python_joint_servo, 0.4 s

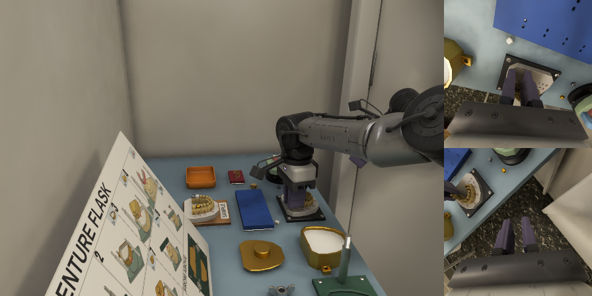R joints -22 10 -16 116 -10 -60 36, 335 -184 92, 57 0 -82, -20 -97 -14, 16. L joints 37 -1 -63 55 33 -77 77, 486 -29 43, -1 0 -100, 46 -89 0, 13. Torso joints 498. Base. Camera 474 751 501, 21 -90 -39, -97 -22 -1
right.servo_j([-0.390, 0.169, -0.287, 2.032, -0.174, -1.040, 0.635])
right.gripper.move(0.016)
left.servo_j([0.640, -0.021, -1.103, 0.961, 0.583, -1.348, 1.343])
left.gripper.move(0.013)
torso.move(0.498)
base.move(0.000, 0.000, 0.000)

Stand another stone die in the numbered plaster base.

left.servo_j([0.638, -0.033, -1.104, 0.925, 0.576, -1.322, 1.333])
left.gripper.move(0.008)
